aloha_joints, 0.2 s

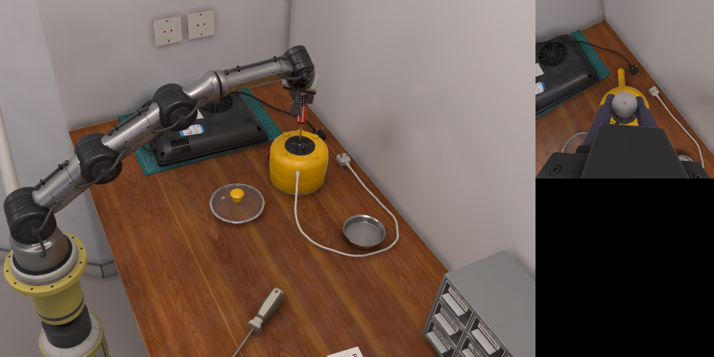R joints -2 59 -1 32 29 69 -54, 703 138 1031, 35 47 -81, 78 -62 -2, 33. Camera 56 -957 1934, 33 65 -69, 90 -42 3
[-0.040, 1.021, -0.022, 0.561, 0.514, 1.199, -0.947, 0.41]

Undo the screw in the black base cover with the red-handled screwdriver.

[-0.037, 1.060, -0.044, 0.509, 0.513, 1.250, -0.977, 0.00]
